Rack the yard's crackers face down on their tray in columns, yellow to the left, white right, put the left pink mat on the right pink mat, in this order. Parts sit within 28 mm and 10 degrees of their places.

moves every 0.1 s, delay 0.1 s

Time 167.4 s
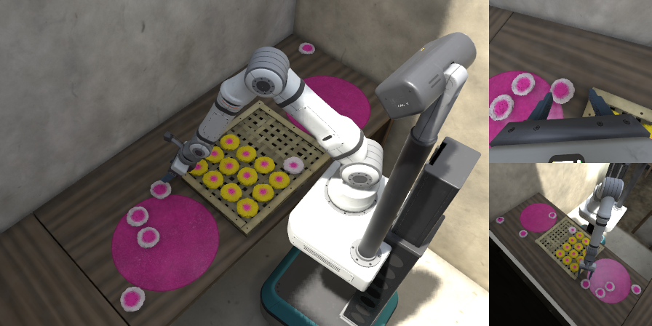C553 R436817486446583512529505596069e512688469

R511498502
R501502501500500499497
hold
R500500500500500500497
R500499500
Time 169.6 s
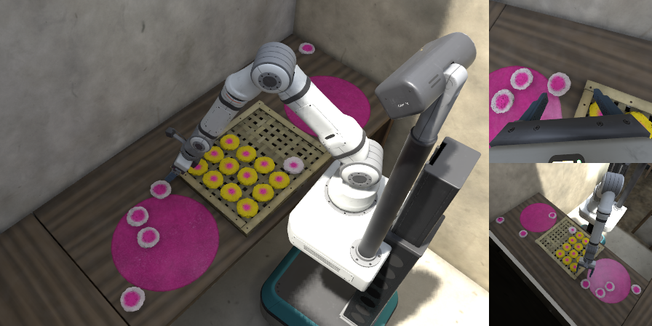C553 R438815486449585511528504596090e516684469

R469515484504491503500
R476519487503492502500
R486516493501495501500
R494510497
R499505499500499500500
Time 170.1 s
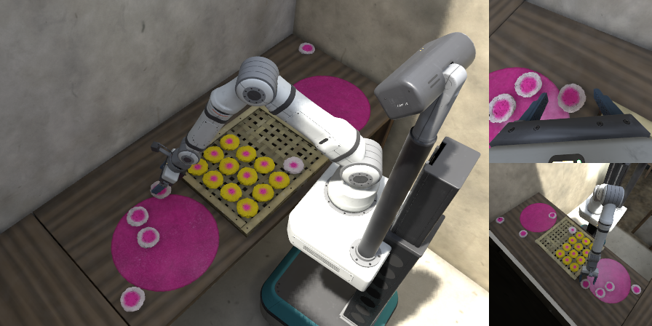C553 R425823479445583508516500599090e507693467

R500501499
hold
hold
hold
R498505501501500504500
R497511501502500508500
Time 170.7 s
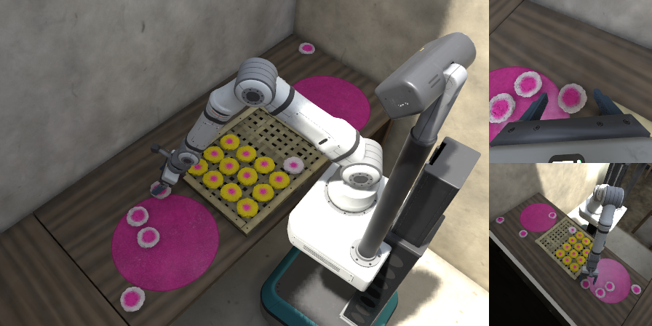C553 R425824479445583508515500599090e506694467

R497517501502500512500
R498519501502500514497
R499518501502500512500
R500516500501500508500
R500511500
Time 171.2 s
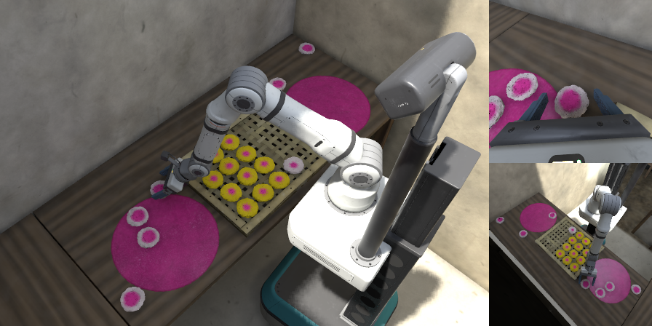C553 R424832479430570511515500599088e500703468

R500507500500500501497
R500503500
hold
R500500500
R500500500500500500497
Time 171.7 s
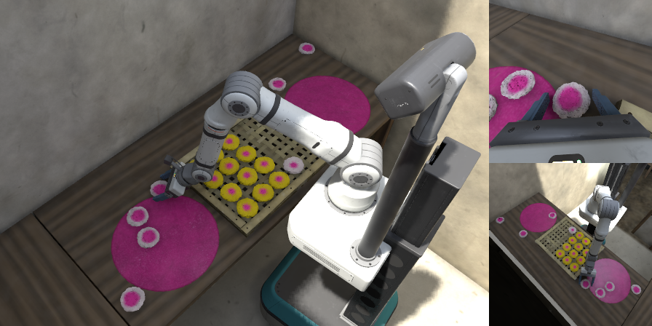C553 R424835479427568511515500599084e497707469

hold
R500499500500500500497
hold
R500500500500500500497
hold
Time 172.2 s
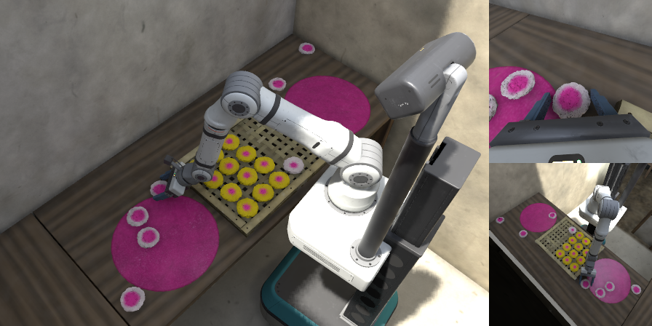C553 R424835479427568511515500599078e497707469

R500500500500500500497
hold
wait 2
R501497500
R501493500500501499500
R504484501499502498500
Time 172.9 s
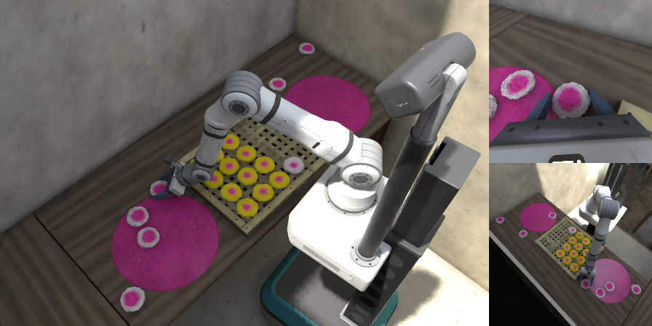C553 R424835479427568511515500599073e498707469

R508473502498503495500
R518465505497505492500
R531465509495507488500
R540472512493508486500
R543480514493509485500
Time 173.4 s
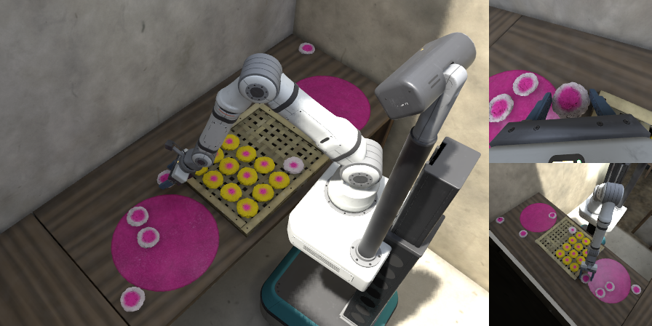C553 R434820482439578512524503597073e509692468

R544486514493510485500
R544490513492510485500
R543493513491510485500
R542495514491510485500
R541497514491510486500
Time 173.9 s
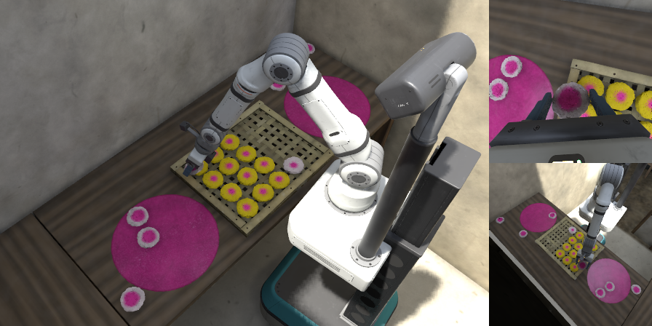C553 R456813490464593509542508590073e523679471

R540498513491510486500
R539498512490511487500
R537499511490511487500
R536499511490511487500
R534499511490511488500
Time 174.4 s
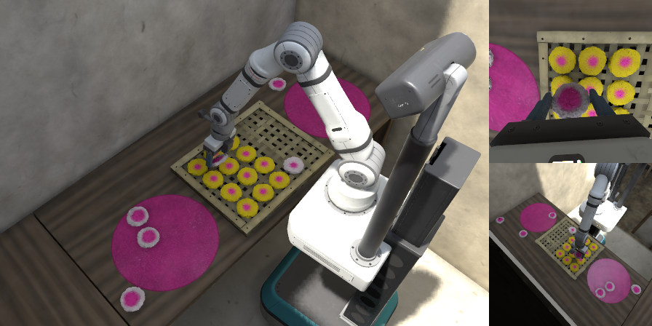C553 R476812496488599496561510579073e531675477

R533500511489511489500
R533501510489511489500
R532501510489511489500
R530502509489511490500
R529502509488511490500
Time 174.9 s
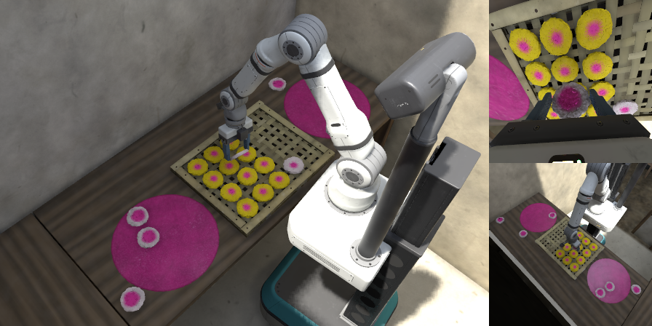C553 R494812502506597477577510562073e534676486

R529502509488511490500
R528503509488512491500
R527503508487512492500
R526503508487512492500
R525504508487511493500
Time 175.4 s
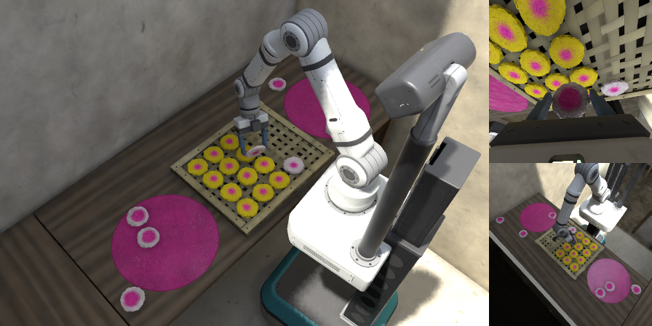C553 R507814506513589456589509544073e536681499

R524505507487511493500
R524505507486511493500
R523506507486511494500
R522508507486511495500
R520509506486511495500
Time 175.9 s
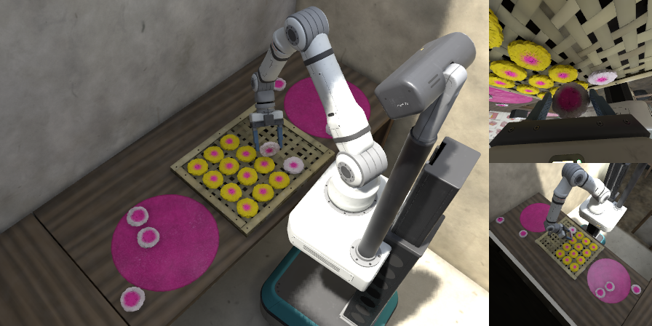C553 R521817511511571431598505520073e539690515

R518510505485511495500
R515510505487509496500
R510508503491506498500
R505504501495503499500
R502502500
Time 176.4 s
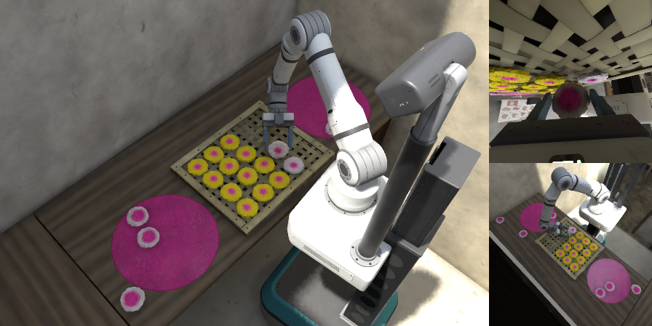C553 R529821513503555416600501505073e544703530

hold
hold
hold
R501505501
R501511503
R501511506
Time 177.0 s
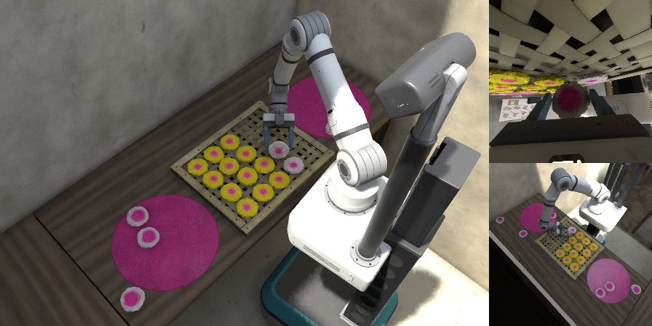C553 R529823514503553415600500504073e544705531

R500508509
R500506511
R500506511
R500507507
R500508504500500500509
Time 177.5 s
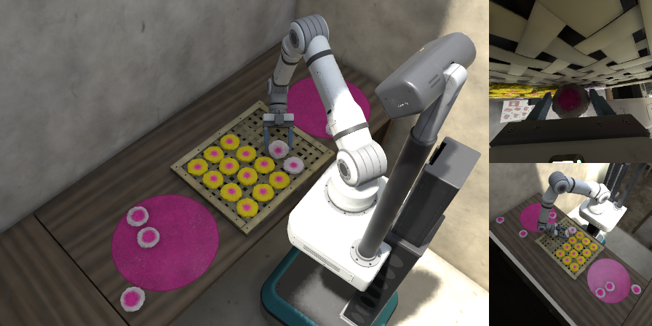C553 R529827518503553415600500504074e544710534

R500505502
hold
hold
R500499499
R499496499502500500500
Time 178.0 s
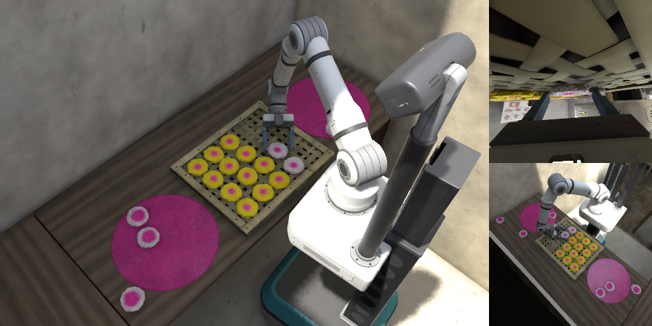C553 R529829519503553415600500504083e544712536

R498492498504498501500
R493485494508494502500
R487481489511491503500
R480483484513488504500
R477487482512486504507
